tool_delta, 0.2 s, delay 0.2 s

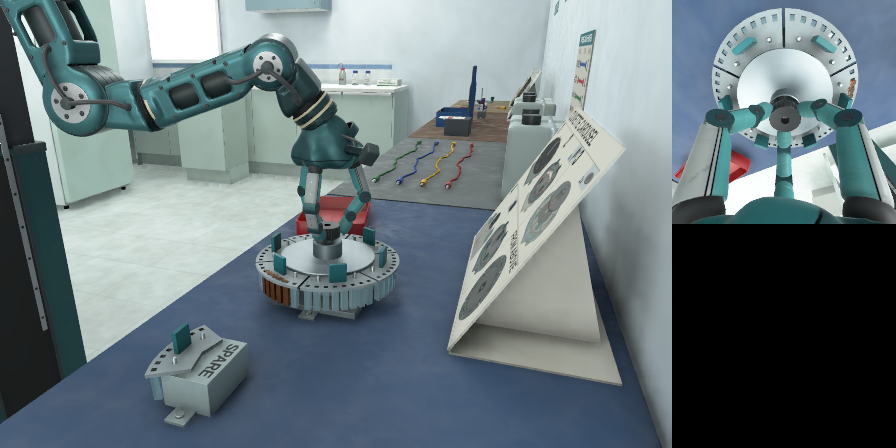R -14 240 689, 0 100 0, -99 0 -16, 31, tips 0 -24 152, 23 13 152, -18 11 150. Camera 350, 0 33 95, 100 0 0

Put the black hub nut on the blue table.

R501501499500500409484t500530483i466480477m528484480
